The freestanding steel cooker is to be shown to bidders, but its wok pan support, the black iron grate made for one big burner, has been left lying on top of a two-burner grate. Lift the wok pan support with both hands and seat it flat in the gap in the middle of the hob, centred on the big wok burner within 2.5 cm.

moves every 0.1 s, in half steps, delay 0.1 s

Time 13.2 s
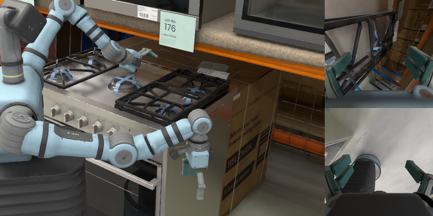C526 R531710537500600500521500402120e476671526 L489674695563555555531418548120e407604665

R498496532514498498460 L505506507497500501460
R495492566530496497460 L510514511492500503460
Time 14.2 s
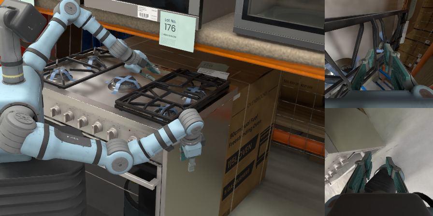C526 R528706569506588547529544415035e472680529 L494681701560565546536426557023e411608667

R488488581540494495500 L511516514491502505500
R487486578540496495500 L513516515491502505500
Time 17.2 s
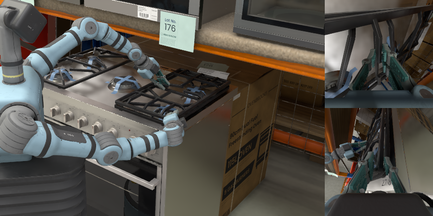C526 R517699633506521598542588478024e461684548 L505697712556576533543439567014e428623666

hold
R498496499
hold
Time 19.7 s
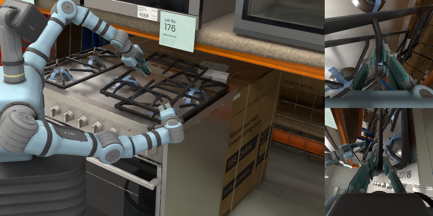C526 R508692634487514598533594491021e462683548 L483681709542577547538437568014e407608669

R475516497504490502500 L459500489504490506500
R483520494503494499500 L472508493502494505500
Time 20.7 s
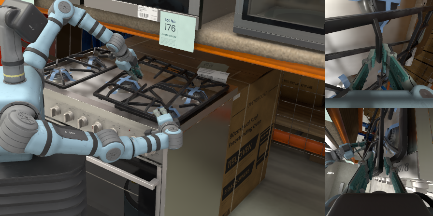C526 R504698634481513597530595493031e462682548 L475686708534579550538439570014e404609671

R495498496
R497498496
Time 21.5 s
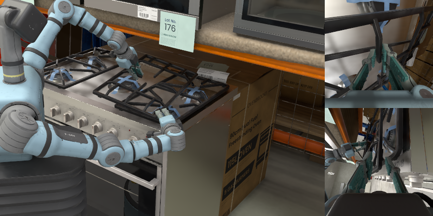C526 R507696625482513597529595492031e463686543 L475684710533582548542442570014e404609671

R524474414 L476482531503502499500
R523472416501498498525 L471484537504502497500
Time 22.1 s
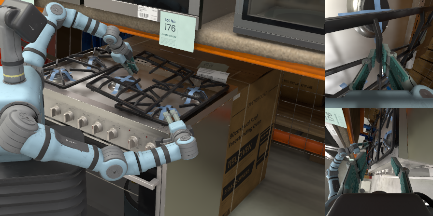C526 R515689603482514597529595492060e468687531 L468684721534582546546443568014e394616678

R501488480 L489488510504498497500
hold
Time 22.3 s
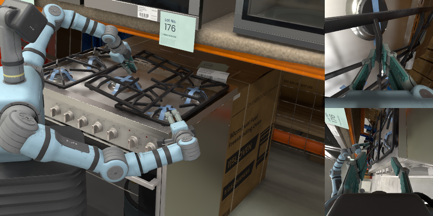C526 R515688602482513597529595492060e468687529 L468684722534582546546443568014e393617679

hold
hold
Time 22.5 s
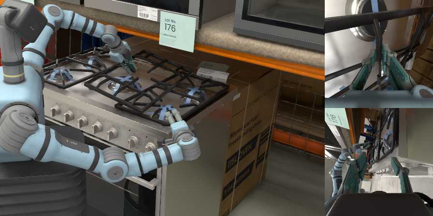C526 R515687602482513597529595493060e468687529 L467684723534582546546443568014e392617679

L498486495
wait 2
R497498492
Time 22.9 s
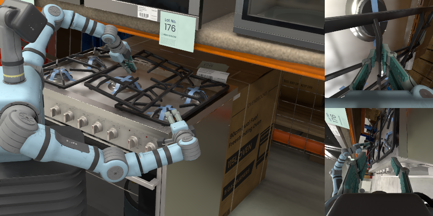C526 R515687602481513597529595493060e468687529 L467684723534582546546443568014e393617679

hold
hold
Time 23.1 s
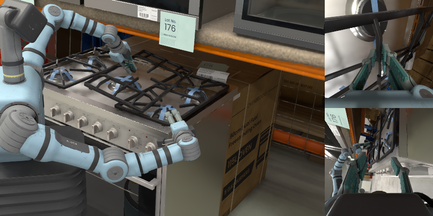C526 R515688601482513597529595493060e468687529 L467684723534582546546443568014e393617679

hold
L488488512502500496500
L476488531499502497500
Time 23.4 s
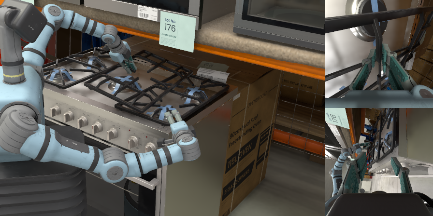C526 R515688601482513597529595493060e468687529 L467684723534582546546443568014e393617679

L464488556499506497500
R495496497 L456486572499506497500
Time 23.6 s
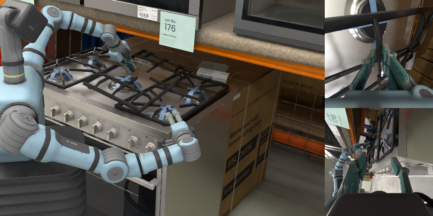C526 R516688601482513597529596493060e468687529 L465684727535583543548444567014e388622682

L451486578501506498500
R495496496 L454484573500506500500
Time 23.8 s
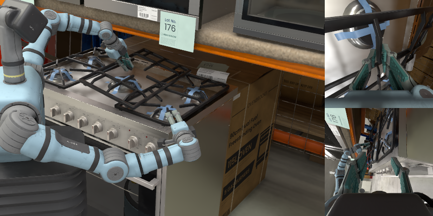C526 R515688601481513597529595493060e468687529 L462684733537583541551445566014e387624683

L458488560502504501500
L465492545503504499500
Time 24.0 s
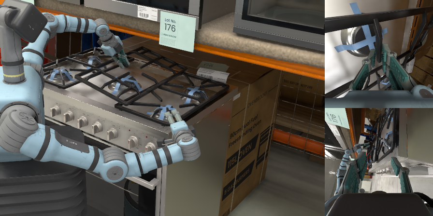C526 R515687601481513597529595493060e468687529 L456684743538585537554447565014e386628684

L471500533
L474502525504500500500
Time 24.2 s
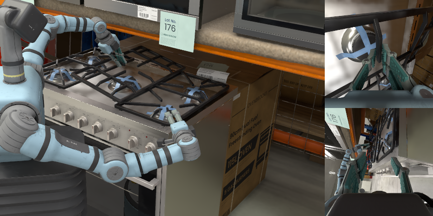C526 R515688601481513597529595493060e468687529 L453684746539585536555447565014e386629684

L483502516
L493496505
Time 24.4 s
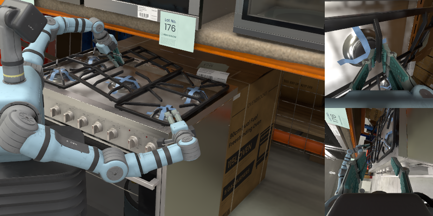C526 R515687601481513597529595493060e468688529 L449687750538585537556447564014e386631685

L499490497
hold
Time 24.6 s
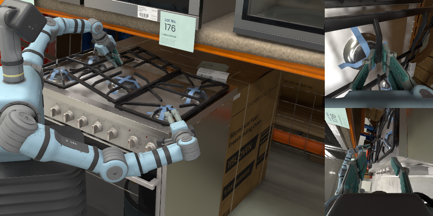C526 R515687601481513597529595493060e468688529 L449688751538585537556447564014e385632685

R498498495
hold
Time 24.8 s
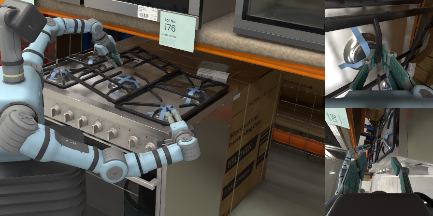C526 R515687601481513597529595493060e468688529 L449687751538585537556447564014e386631685

L503490495502500496500
L497504496498500490500
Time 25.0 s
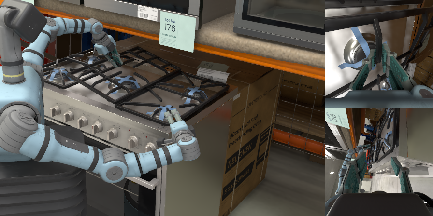C526 R515687601482513597529595493060e468688529 L449687751538585537556447564014e386632685

L494516499494500484500
L491520500493500483500
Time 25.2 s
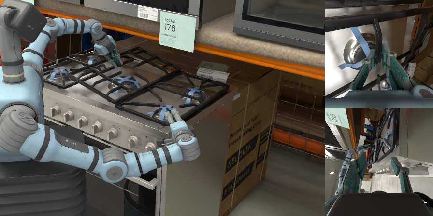C526 R515687601481513597529595493060e468688529 L448689751541584535554446565014e383635686

L494514499494498488500
L494508499499498493500
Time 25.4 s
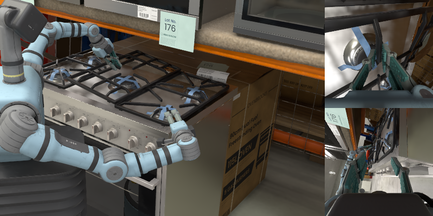C526 R515687601481513597529595493060e468688529 L447693752546583532552446566014e382638687

L494504499
R499498493 L494504499503500499500
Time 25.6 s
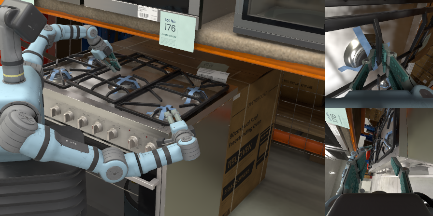C526 R515687601482513597529595493060e468688529 L447695752547582532550446567014e381640687

L493506501
L493500501
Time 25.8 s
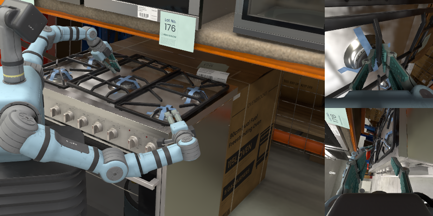C526 R515687601482513597529595493060e468688529 L447696752547582532549445568014e381641687

hold
hold
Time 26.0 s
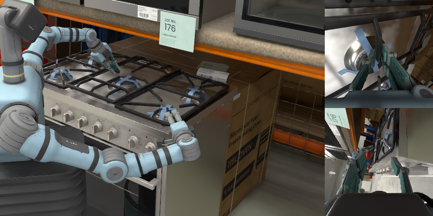C526 R515687601481513597529595493060e468688529 L446698753547582532549446568014e381641687

hold
L495486497
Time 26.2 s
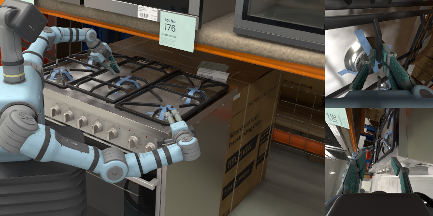C526 R515687601481513597529595493060e468688529 L446697753547582532549446568014e381641687

R498498495 L492484498504502502500
L492484498503500499500
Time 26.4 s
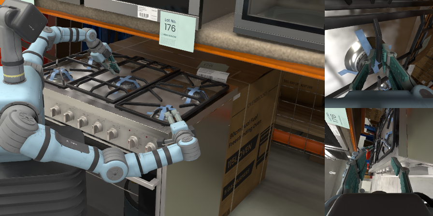C526 R515687601481513597529595493060e468688529 L446697753547582532549446568014e381641687

L492486498
L494490499500496496500
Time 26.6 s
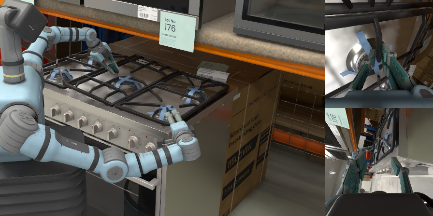C526 R515688601481513597529595493060e468687529 L445697753546583532551446567014e380642687

L496492498
hold
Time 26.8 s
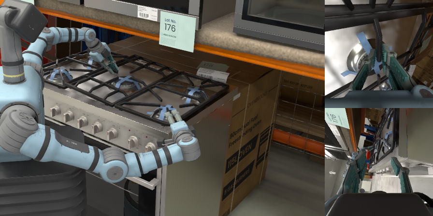C526 R515687601481513597529595493060e468687529 L444698753546583532550446568014e380642687

hold
hold
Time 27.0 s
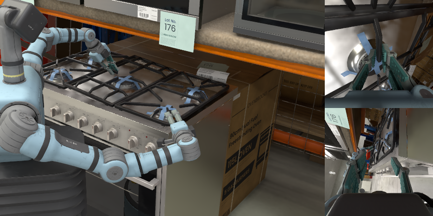C526 R515687601481513597529595493060e468687529 L444698753546583532550446568014e379642687

L501488498504496497500
hold
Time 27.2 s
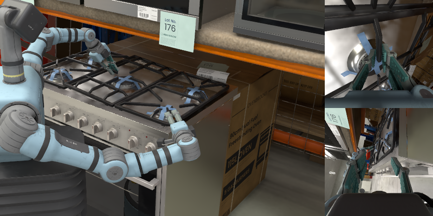C526 R515688601481513597529595493060e468687529 L444698753546583532550446568014e379642687

L505488498502498496500
L510490498
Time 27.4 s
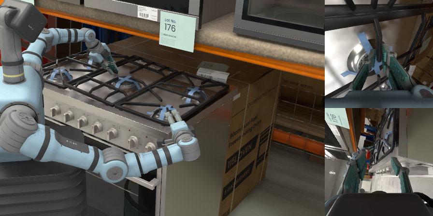C526 R515687601481513597529595493060e468687529 L444698753546583532549446568014e379642687

L508492497501500494500
L503496499499500493500
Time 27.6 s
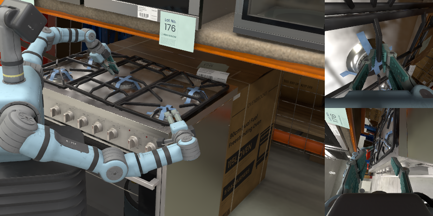C526 R515687601482513597529595493060e468688529 L445698753547582532549446568014e380641687

L500498500498500490500
L497500501498498490500
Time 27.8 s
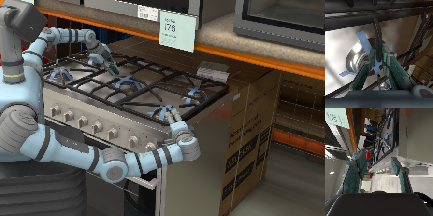C526 R515688601482513597529595493060e468688529 L445699753548582531548446568014e380642687

L496500498499498493500
L496500498498498495500
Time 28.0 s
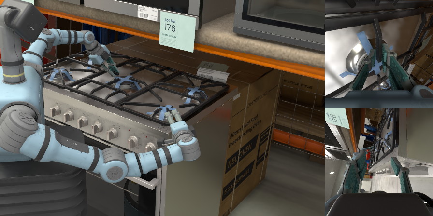C526 R515688601482513597529595493060e468688529 L445701753551581530547445569014e380644688

hold
hold
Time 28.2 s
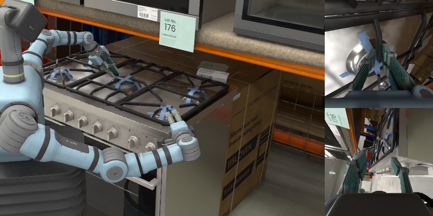C526 R515687601482513597529595493060e468687529 L445701753552581529546445570014e380644688

hold
hold
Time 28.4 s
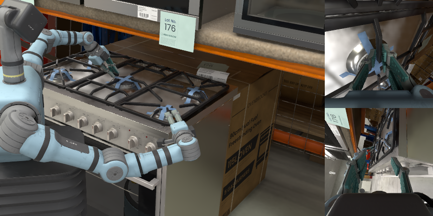C526 R515687601482513597529595493060e468687529 L445701753551581529546445570014e380644688

L500500500502500501512
hold
hold
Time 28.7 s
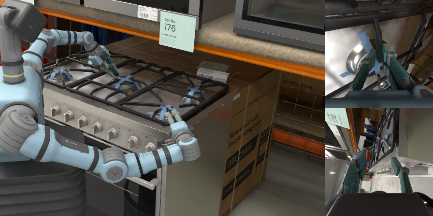C526 R515687601481513597529595493060e468687529 L445701753551581529547445569020e381643688

hold
L499492497497500501500
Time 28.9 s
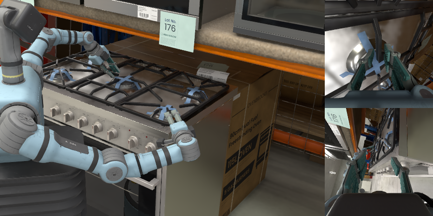C526 R515687600481513597529595493060e468687529 L445701753551581530547445569026e381643688

L496468494495500502500
L505452476494496504534
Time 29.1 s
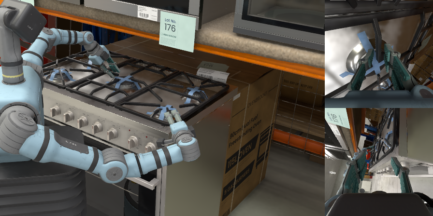C526 R515687601481513597529595493060e468687529 L445699753551581529547446570026e381642687

L521448452491488505500
L536448435491482505500
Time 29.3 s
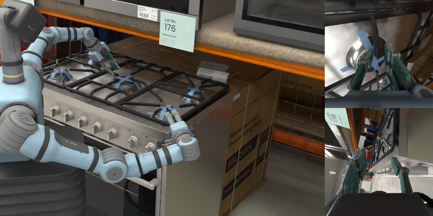C526 R515687601481513597529595493060e468687529 L446694750549582528546448572034e379641687

L542448431491480505500
L542450431491482505500
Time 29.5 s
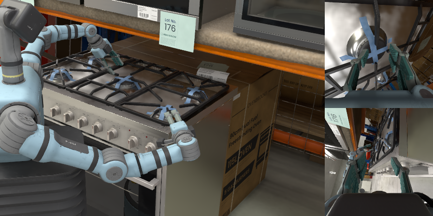C526 R515687600481513597529595493060e468687529 L450689743546584529541451577060e378638687

L543450430488482506500
L534462443489486504500
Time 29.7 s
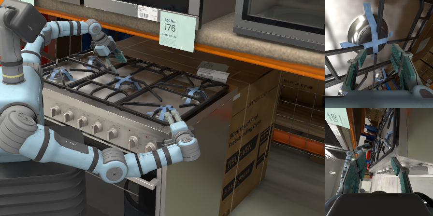C526 R515687601481513597529595493060e468687529 L454683736542586530536454581060e381629685

L517482470495494502500
hold
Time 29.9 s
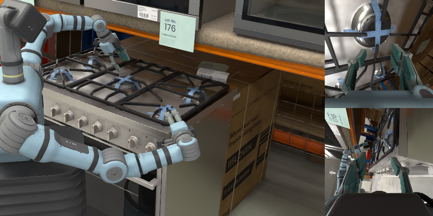C526 R515687600482513597529595493060e468687529 L457680732540587530534456583060e383626684

hold
hold
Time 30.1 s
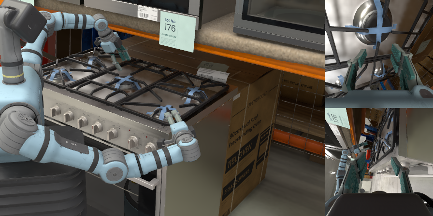C526 R515687600481513597529595493060e468688529 L458680731539587530533457584060e383625683

hold
hold
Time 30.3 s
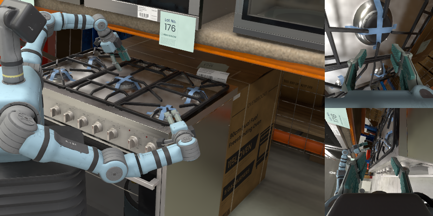C526 R515687601481513597529595493060e468687529 L457680731540587529533457584060e383626683

L499496497
hold
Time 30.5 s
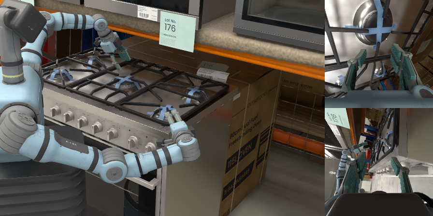C526 R515687600481513597529595493060e468687529 L458680731540587529533457584060e383626683

hold
hold
